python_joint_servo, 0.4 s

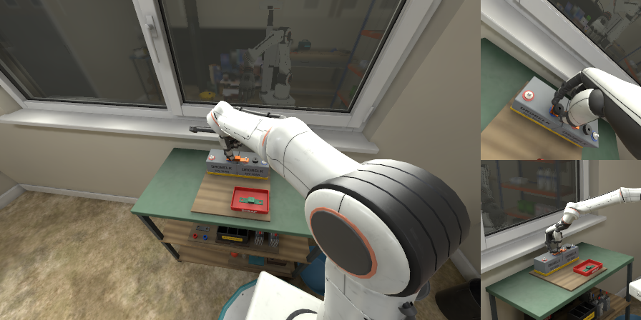R joints -51 15 92 -42 51 36, 515 477 143, -1 0 -100, 96 30 -1, 0, tips 4 52 176, 39 80 177, 10 64 96, -14 58 87, -31 58 78. Torso joints 353. Camera 16 192 644, 66 30 -69, 41 -91 0
arm.servo_j([-0.893, 0.269, 1.614, -0.734, 0.896, 0.633])
arm.gripper.move(0.000)
arm.move_thumb(0.004, 0.052, 0.176)
arm.move_index(0.039, 0.080, 0.177)
arm.move_middle(0.010, 0.064, 0.096)
arm.move_ring(-0.014, 0.058, 0.087)
arm.move_little(-0.031, 0.058, 0.078)
torso.move(0.353)

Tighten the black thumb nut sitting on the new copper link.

arm.move_thumb(0.019, 0.061, 0.174)
arm.move_index(0.031, 0.071, 0.173)
arm.move_middle(0.010, 0.064, 0.097)
arm.move_ring(-0.014, 0.058, 0.088)
arm.move_little(-0.030, 0.059, 0.078)
